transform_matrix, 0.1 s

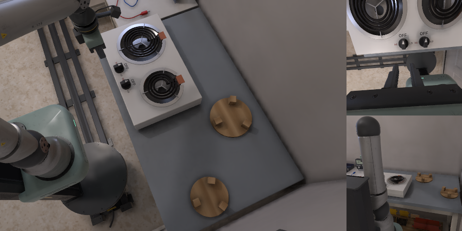R 359 203 205, 0 0 -100, -1 -100 0, 24. Base. Camera 391 -322 868, 13 31 -94, 91 -41 -1
matrix: 1.000 -0.008 -0.001 0.359 -0.008 -1.000 0.001 0.203 -0.001 -0.001 -1.000 0.205; gripper: 0.024
base: 0.000 0.000 0.000

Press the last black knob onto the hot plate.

done
